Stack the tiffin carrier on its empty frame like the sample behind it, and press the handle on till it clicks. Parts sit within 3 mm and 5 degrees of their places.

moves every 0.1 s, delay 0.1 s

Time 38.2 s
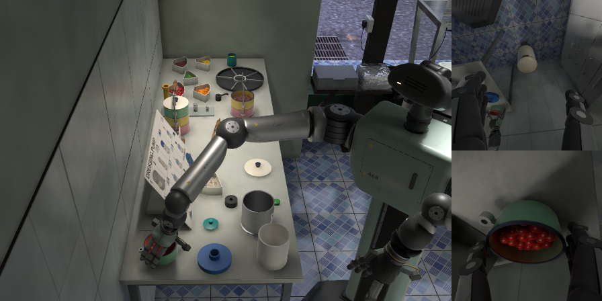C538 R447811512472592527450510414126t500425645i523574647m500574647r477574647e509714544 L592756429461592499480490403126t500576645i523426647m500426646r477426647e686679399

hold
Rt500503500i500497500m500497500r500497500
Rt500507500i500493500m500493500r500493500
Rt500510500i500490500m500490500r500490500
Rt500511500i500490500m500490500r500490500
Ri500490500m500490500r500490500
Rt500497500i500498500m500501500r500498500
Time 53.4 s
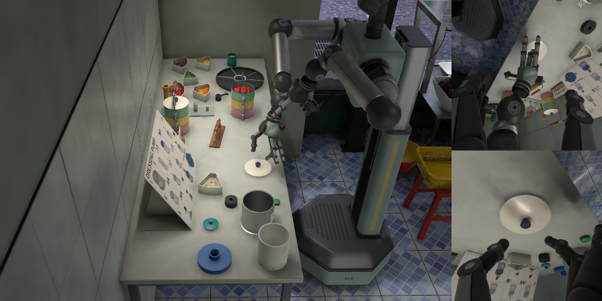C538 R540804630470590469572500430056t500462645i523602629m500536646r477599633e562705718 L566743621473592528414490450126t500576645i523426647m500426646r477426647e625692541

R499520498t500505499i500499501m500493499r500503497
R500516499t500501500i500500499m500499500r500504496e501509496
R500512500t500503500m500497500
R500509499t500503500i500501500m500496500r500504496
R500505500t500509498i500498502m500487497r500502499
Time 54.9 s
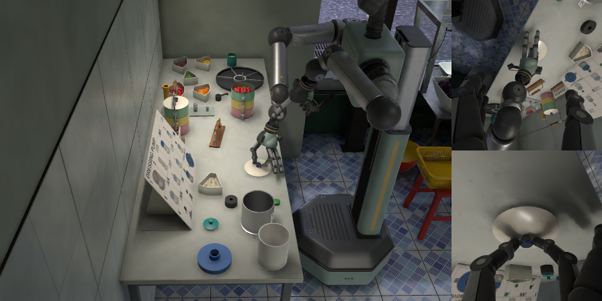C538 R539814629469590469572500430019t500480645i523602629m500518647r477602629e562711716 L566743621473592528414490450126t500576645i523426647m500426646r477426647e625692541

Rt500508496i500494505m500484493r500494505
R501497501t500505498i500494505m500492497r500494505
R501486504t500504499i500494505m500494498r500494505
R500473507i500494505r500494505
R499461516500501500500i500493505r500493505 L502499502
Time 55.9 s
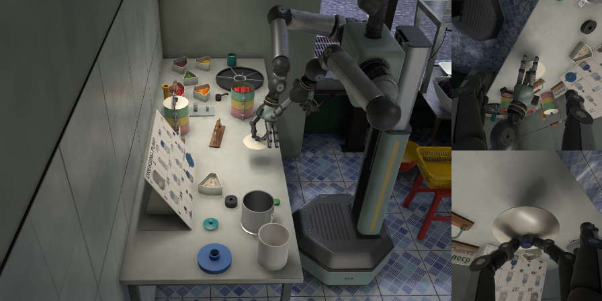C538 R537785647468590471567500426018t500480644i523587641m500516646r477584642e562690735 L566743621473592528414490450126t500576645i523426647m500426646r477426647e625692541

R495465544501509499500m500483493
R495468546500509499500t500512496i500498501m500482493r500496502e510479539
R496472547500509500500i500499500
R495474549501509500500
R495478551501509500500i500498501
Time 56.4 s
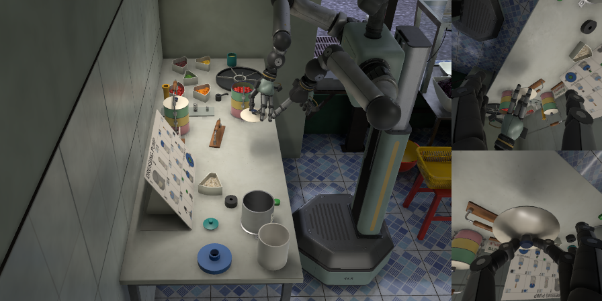C538 R534768673464591478553500415017t500481644i523584642m500516646r477579645e568679758 L566743621473592528414490450126t500576645i523426647m500426646r477426647e625692541

R495483551500508500500i500496502r500499500
R494488552500508500500e518496542
R494491554500508500500e520498541
R495495553501507500500e520504541
R495499554501506500500i500498501e521509541
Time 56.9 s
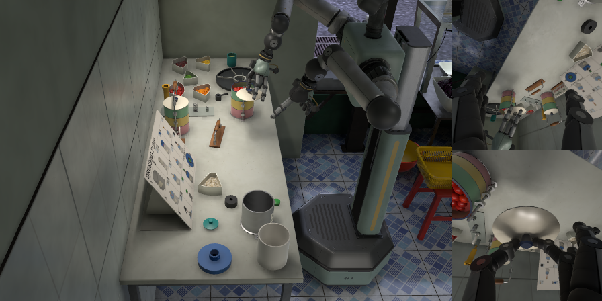C538 R530762702461590483540500408017t500481644i523581644m500516646r477577645e579678782 L566743621473592528414490450126t500576645i523426647m500426646r477426647e625692541

R494501554500506500500e523510539
R494500554500506500500e526511538
R495500552500506501500e526512533
R495500549500506501500
R496500539500504500500
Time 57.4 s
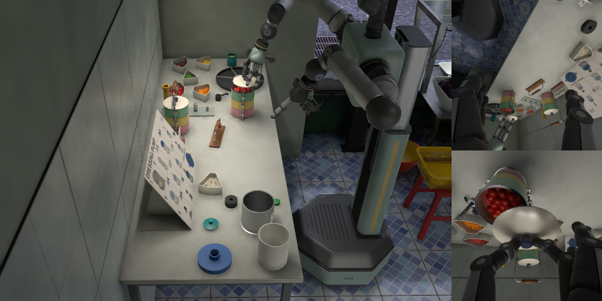C538 R526763732459590487529499404017t500481644i523579645m500516646r477577645e593684803 L566743622473592528414490450126t500576645i523426647m500426646r477426647e625692541

R497500527501503500500
R499499513
R500499503
R501499499
hold
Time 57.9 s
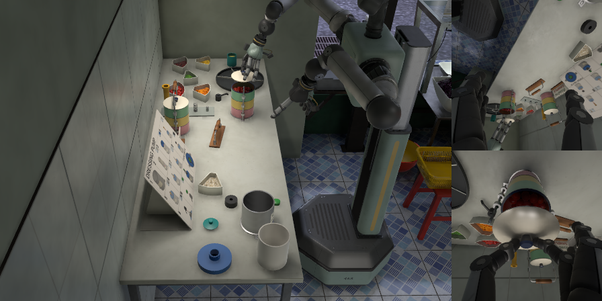C538 R525763739459590489527500404017t500481644i523579645m500516646r477577645e597687807 L566743622473592528414490450126t500576645i523426647m500426646r477426647e624692541

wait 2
R501498498
hold
R501499498
hold
R502499499
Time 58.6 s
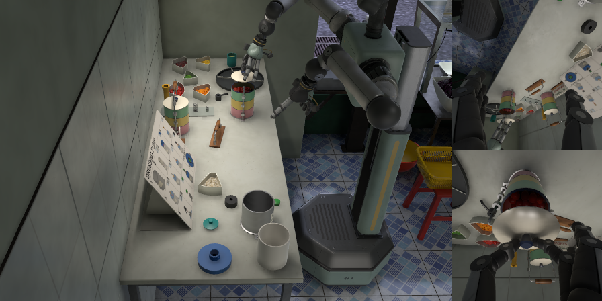C538 R525763739459590489527500404017t500481644i523579645m500516646r477577645e597687806 L566743622473592528414490450126t500576645i523426647m500426646r477426647e624692541

hold
R501503500
R501513500502500501500
R501521501
R501525500e493508497
R501523499
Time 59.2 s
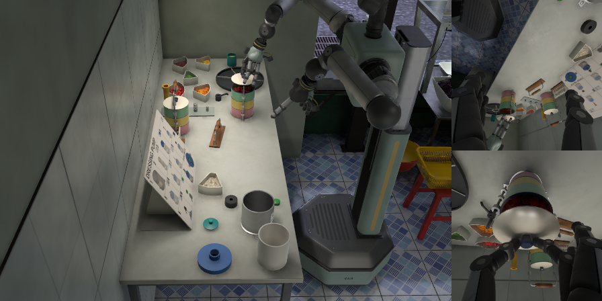C538 R525770739458590490527502404017t500481644i523579645m500516646r477577645e595689806 L566743622473592528414490450126t500576645i523426647m500426646r477426647e624692541

R502516499
R502512499
R502510500
R501506500
hold
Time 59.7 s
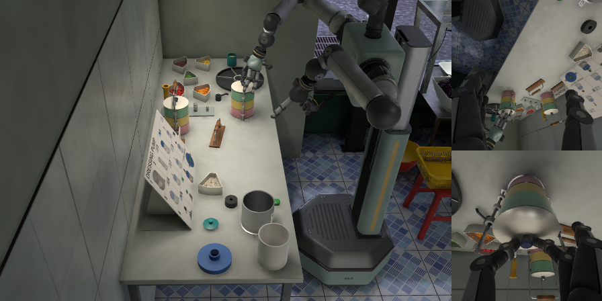C538 R525778739458590490527502404017t500481644i523579645m500516646r477578645e594692806 L566743622473592528414490450126t500576645i523426647m500426646r477426647e625692541

R501501499
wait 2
Rt500509497i500499500m500486495
Rt500496503i500498501m500503503r500498501
Rt500469506i500497501m500524507r500497501
Rt500454504i500496502m500548504r500496502
Rt500453500
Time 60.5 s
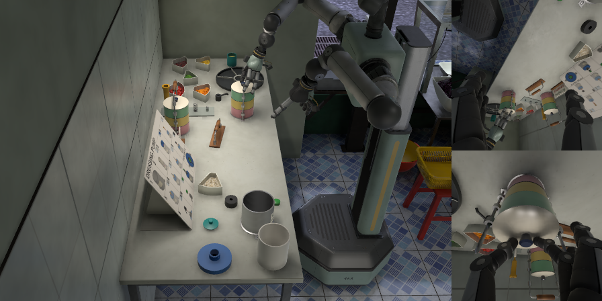C538 R525777739457590490527502404047t500460650i523576646m500525650r477577645e594692806 L566743621473592528414490450126t500576645i523426647m500426646r477426647e624692541

Rt500466495m500538499
Rt500480494i500499500m500520496
R501500500501500500500t500486495m500516495r500497501
Rt500488495
Rt500490496r500499500
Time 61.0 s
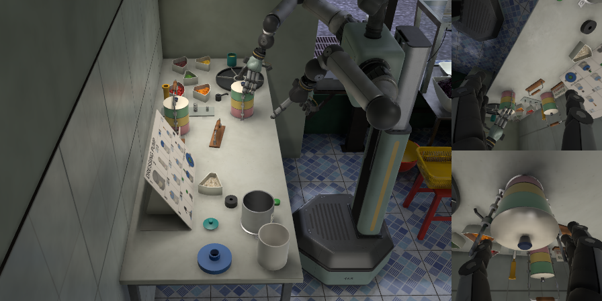C538 R525779739458590490527503404125t500428646i523574647m500571648r477573647e593693806 L566743621473592528414490450126t500576645i523426647m500426646r477426647e625692541

Rm500503499
Rt500492496r500501500
hold
R501498501t500497498i500499500m500499500r500499500
R501489501t500505501i500496500m500495500r500495500
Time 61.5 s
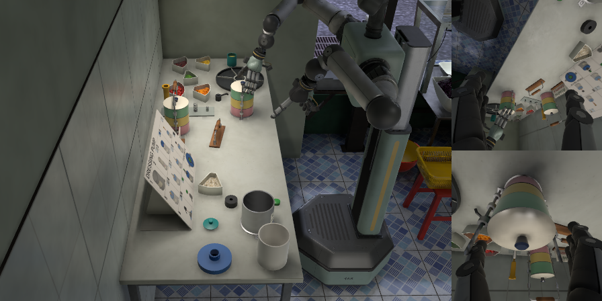C538 R525779739458590490528503404126t500422643i523574647m500574647r477574647e593693806 L566743621473592528414490450126t500576645i523426647m500426646r477426647e625692541

R502476501t500510502i500492500m500492500r500492500
R500463496501498500500t500513502i500490500m500490500r500491500
R496455489503495501500t500513501i500490500m500490500r500490500e497475487
R488466475508488502500t500510500i500490500m500490500r500490500
R480487460514481503500t500507499i500490499m500490499r500490499
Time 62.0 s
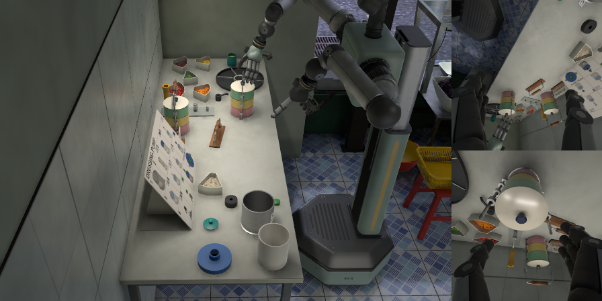C538 R523761735457590492536509407105t500437646i523560647m500560647r477560647e592683801 L566743622473592527414490450126t500576645i523426647m500426646r477426647e624692541

R476503451517477503500t500506499i500489499m500489499r500490499
R476510450517475502500t500506500i500489500m500489500r500489500e462489444
R478515453516476502500t500507500i500489500m500489500r500489500e467494443
R479518455515477502500t500508500i500489500m500488500r500488500e470501442
R479520456515478502500t500509500i500495500m500495500r500490500e474506441
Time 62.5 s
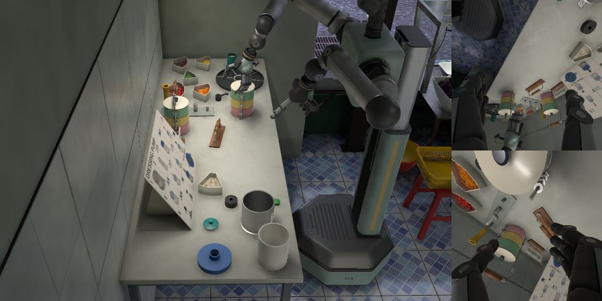C538 R509768708456590500571535439080t500446645i523544646m500543646r477544647e572678770 L566743621473592528414490450126t500576645i523426647m500426646r477426647e624692541

R479522457515478502500t500510500i500495500m500495500r500495500e478510441
R480527458514479501500t500510499i500495500m500496500r500497500e482515443
R482531464513481500500t500510499r500498500e486519447
R487529473511484500500t500499500i500499500m500499500
R491523481507489501500t500500501i500499500r500499500
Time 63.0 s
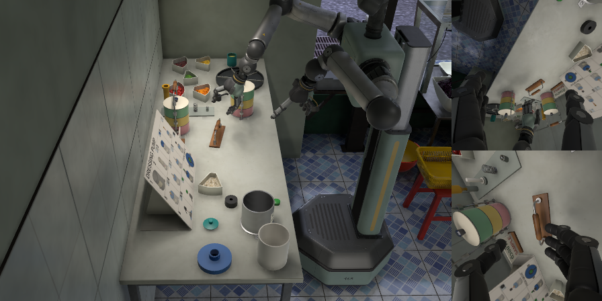C538 R499783687454589507587546481063t500457645i523538646m500538646r477538647e564685740 L566743621473592528414490450126t500576645i523426647m500426646r477426647e625692541

R496513491503494501500t500503500m500499500
R500505498t500502500r500499500
Rt500507499i500497500m500496500r500496500
Rt500501500i500499500m500499500r500499500
Rt500501500
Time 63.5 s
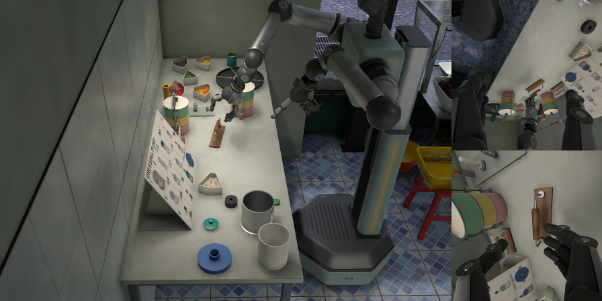C538 R497787685453588507587547487059t500459645i523536646m500536646r477536647e563688737 L566743621473592528414490450126t500576645i523426647m500426646r477426647e625692541

Rt500502500i500501500r500502500
Rt500502500
R501500502r500501500
hold
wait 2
R501510501t500502500i500498500m500498500r500498500
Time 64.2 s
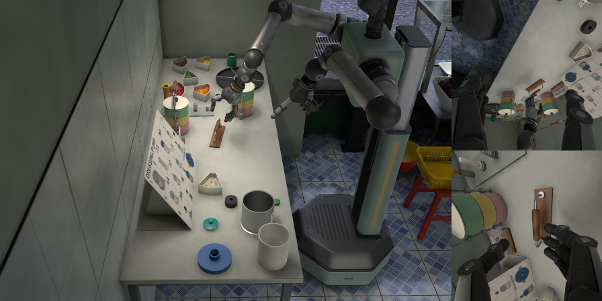C538 R497787685453588507587547487057t500461645i523537646m500536646r477537647e563688737 L566743621473592528414490450126t500576645i523426647m500426646r477426647e625692541

R500520501t500506500i500494500m500494500r500494500
R499525501t500509500i500491500m500491500r500491500
R498524501t500511500i500489500m500489500r500489500
R498522501t500502500i500499500m500499500r500499500e495523498
R499518500t500507499i500497500m500497500r500497500e495523498
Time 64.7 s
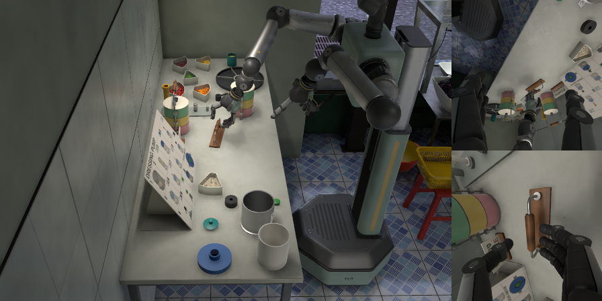C538 R496799685454588507587547487039t500470645i523527646m500527646r477527647e560697736 L566743621473592528414490450126t500576645i523426647m500426646r477426647e625692541

R499513501t500502500i500498500m500498500r500498500
R499509501i500499500m500499500r500499500
R500505500t500505499i500497499m500497499r500497499
Rt500501500i500499500m500499500r500499500
Rt500501500
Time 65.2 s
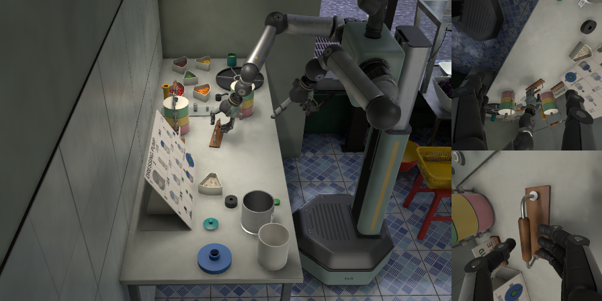C538 R495804685453588507587547487034t500474645i523526646m500525646r477526646e560702736 L566743621473592528414490450126t500576645i523426647m500426646r477426647e625692541

Rt500505499i500498500m500498500r500497500
R501499501t500501500i500499500m500499500r500499500
R501498501t500504500i500496500m500496500r500496500
Rt500503500i500496500m500496500r500495500
Ri500496500m500496500
Rt500504500i500496500m500496500r500495500
Ri500496500m500496500r500495500
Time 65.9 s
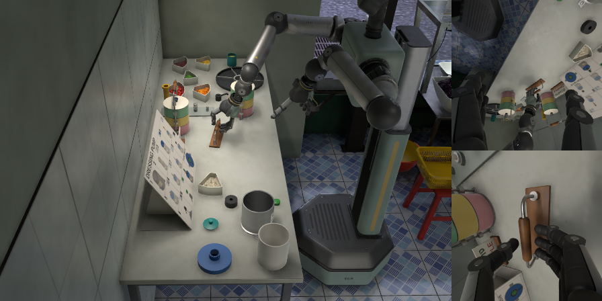C538 R495804686453588507587547487024t500478644i523520646m500520646r477519646e560701736 L566743621473592528414490450126t500576645i523426647m500426646r477426647e625692541

Rt500503500i500496500m500496500r500495500
Rt500503500i500496500m500496500r500495500
Rt500503500i500496500m500496500r500495500
Rt500503500i500496500m500496500r500495500
Rt500499501i500496501m500496501r500501500
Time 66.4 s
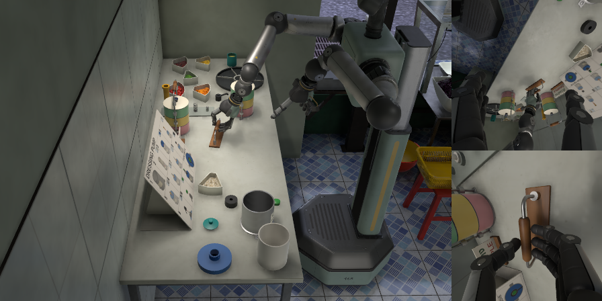C538 R495804686453588507587547487015t500482645i523515646m500515646r477514647e560701736 L566743621473592528414490450126t500576645i523426647m500426646r477426647e625692541

Ri500496500m500496500
Rt500505498i500498499m500498499r500496498
Rt500517493i500493497m500494497r500490497
Rt500527486i500488494m500489494r500484494
Rt500529485i500486494m500486494r500484494
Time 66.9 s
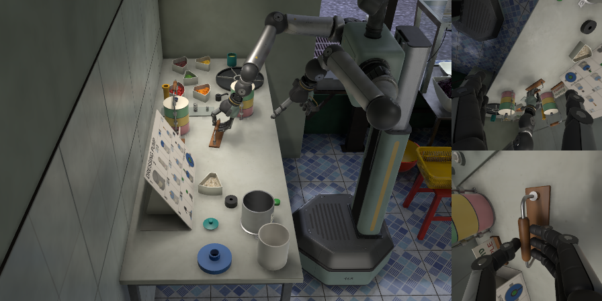C538 R495804686453588507587547486011t500483644i523513646m500512646r477512646e560701736 L566743621473592528414490450126t500576645i523426647m500426646r477426647e625692541

R501497501i500485494m500486494
R501488501t500527486
R502477502r500484493
R505467508
R509460516500500499500
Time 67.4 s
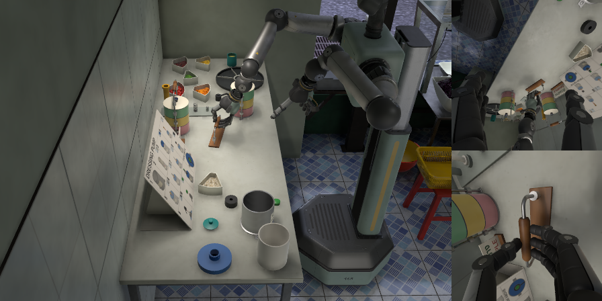C538 R496795687453588507587547487010t500484644i523513646m500512646r477512646e561696739 L566743621473592528414490450126t500576645i523426647m500426646r477426647e625692541

R512456521500499499500
R514455525500498499500
R515456526500498498500e514469529
R515458526e516472528
R515459529500499498500e517477531
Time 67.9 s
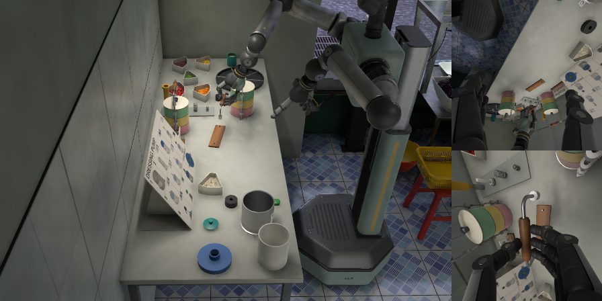C538 R503771700455589506588545489010t500484644i523513646m500512646r477512646e568679756 L566743621473592528414490450126t500576645i523426647m500426646r477426647e625692541

R517462532500498498500e519480535
R519468536500498499500e521484537
R522473540500498499500e523488540
R524480543500498498500e525493542
R524487543500498498500e526499541
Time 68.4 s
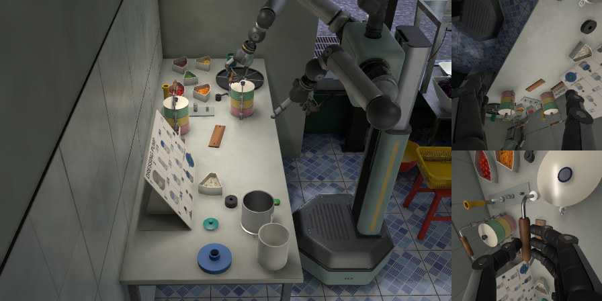C538 R513755721457590503590543492010t500484644i523513646m500512646r477512646e581670779 L566743621473592528414490450126t500576645i523426647m500426646r477426647e625692541

R523494543500498498500e527504540
R523498541
R519500533500499499500
R513500522
R507500511
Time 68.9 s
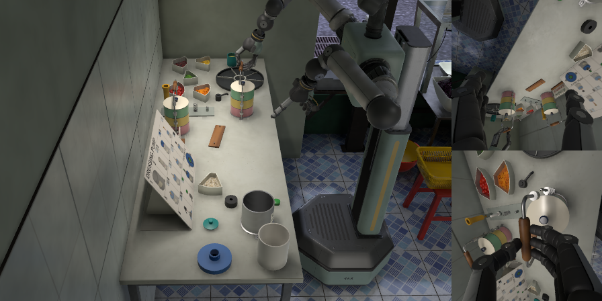C538 R524754740459591502591541494010t500484644i523513646m500512646r477512646e594674798 L566743622473592528414490450126t500576645i523426647m500426646r477426647e625692541

hold
R501499499
R501499499
hold
Rt500526487i500485493r500483492
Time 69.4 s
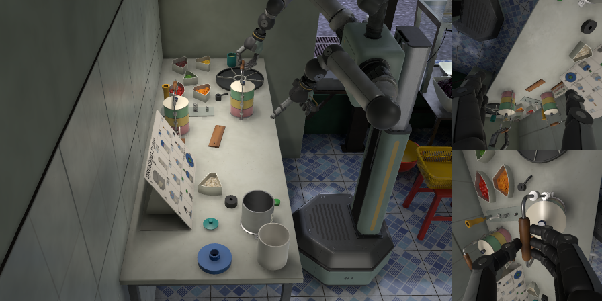C538 R524754741459591502591541494010t500484644i523513646m500512646r477512646e595674798 L566743621473592528414490450126t500576645i523426647m500426646r477426647e624692541

hold
R501499498
hold
hold
hold
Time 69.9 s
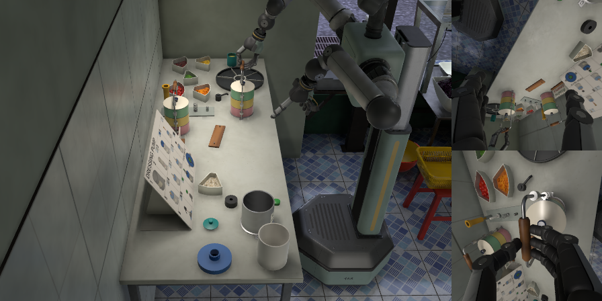C538 R524754741459591502591541494010t500484644i523513646m500512646r477512646e595674798 L566743621473592528414490450126t500576645i523426647m500426646r477426647e624692541

R504503500500498502500
R506508499499497504500
R505511499
R502510500500499502500
R501510499
R500511499500500500500
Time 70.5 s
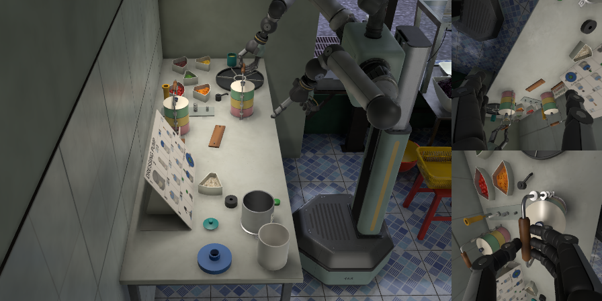C538 R525759741455589500589545497010t500484644i523513646m500512646r477511646e595678801 L566743622473592528414490450126t500576645i523426647m500426646r477426647e624692541

R499511499
R500511500
R499512500t500527485i500486494r500485493
R500510500
R501506501e498498497
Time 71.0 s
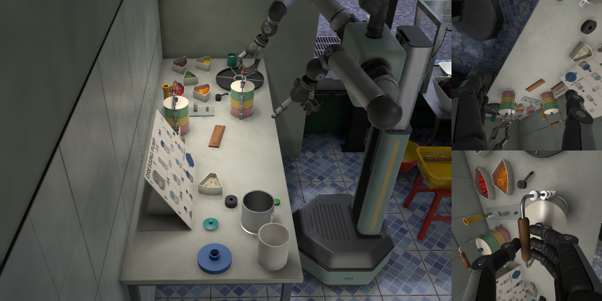C538 R525761741454589500589546497010t500483644i523512645m500512646r477511646e594679801 L567743621473592528414490450126t500576645i523426647m500426646r477426647e624692541

R501502500
R502499500
R502497500
R502496500
hold
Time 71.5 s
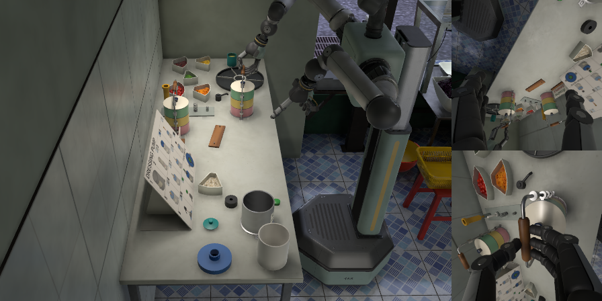C538 R525761741455590500589545497010t500484643i523512646m500512646r477511646e595677801 L566743621473592528414490450126t500576645i523426647m500426646r477426647e624692541

hold
R501497500t500514494i500492497m500493497r500492497
R501498500t500499500i500499500m500499500r500499500
Ri500501500m500501500r500501500
R502497500t500499500
R504490500i500501499m500501499r500500499
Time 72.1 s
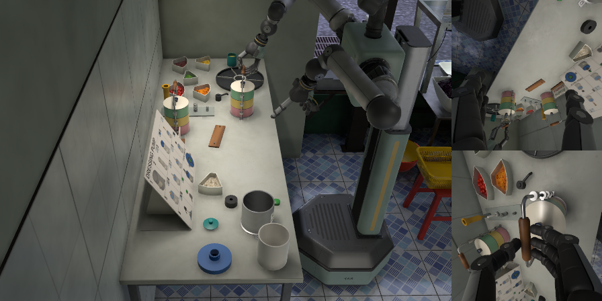C538 R525760741455589500589545497014t500482644i523514646m500514647r477513647e595677801 L566743621473592528414490450126t500576645i523426647m500426646r477426647e625692541

R508482500t500499500r500501500
R514477505t500495500i500505500m500505500r500505500
R519477512t500490501i500510501m500511501r500512501
R526482523t500487501i500513501m500514501r500515500
R532489532t500485501i500514500m500514500r500515500
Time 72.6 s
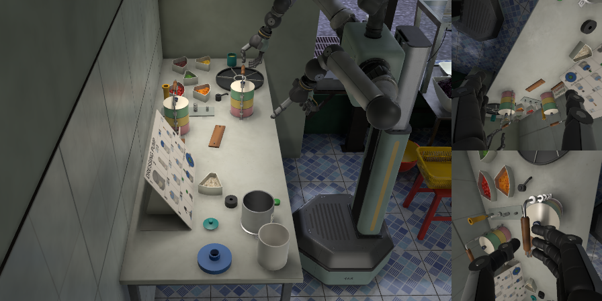C538 R532750745455589500589545497026t500477644i523520646m500520646r477520647e605676807 L566743621473592528414490450126t500576645i523426647m500426646r477426647e625692541

R533492535t500485501i500514500m500513500r500514500
R529493532t500486500i500513500m500513500r500513500e535519523
R523494525t500486500i500512500m500513500r500512500
R517495516t500487500i500512500m500513500r500512500
R509497507t500487500i500512500m500512500r500512500
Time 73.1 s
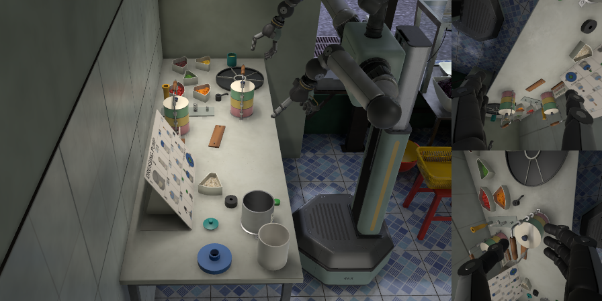C538 R547746762455589500589545497065t500457645i523540647m500540647r477540647e623687820 L566743622473592528414490450126t500576645i523426647m500426646r477426647e624692541

Rt500487500i500512500m500512500r500512500
Rt500487500i500512500m500512500r500512500
Ri500509500m500509500r500509500
Rt500495500i500506500
hold
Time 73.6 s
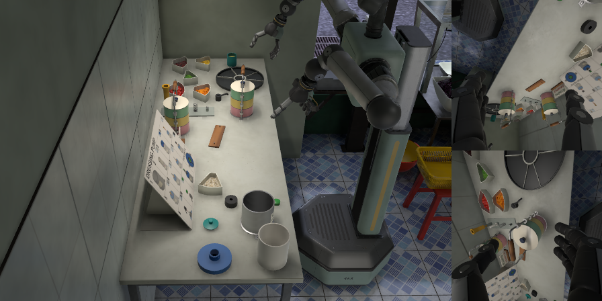C538 R548746763455589500589545497097t500441645i523556647m500556647r477556647e623687820 L566743622473592528414490450126t500576645i523426647m500426646r477426647e624692541

hold
R501499499
hold
hold
hold
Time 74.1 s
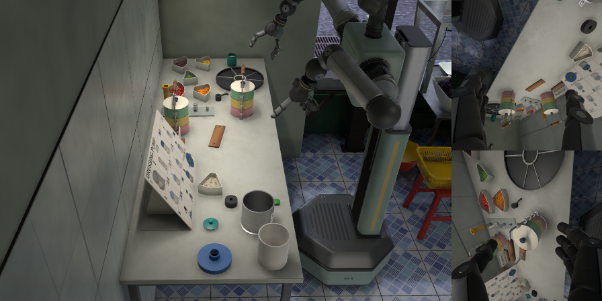C538 R548746763455589501589545497099t500440645i523558647m500557647r477557647e623687820 L566743622473592528414490450126t500576645i523426647m500426646r477426647e624692541

hold
hold
hold
hold
hold
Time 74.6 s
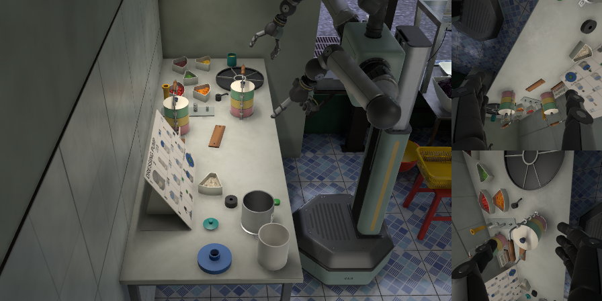C538 R548746763455589500589545497099t500440645i523558647m500557647r477557647e623687820 L566743622473592528414490450126t500576645i523426647m500426646r477426647e624692541

done
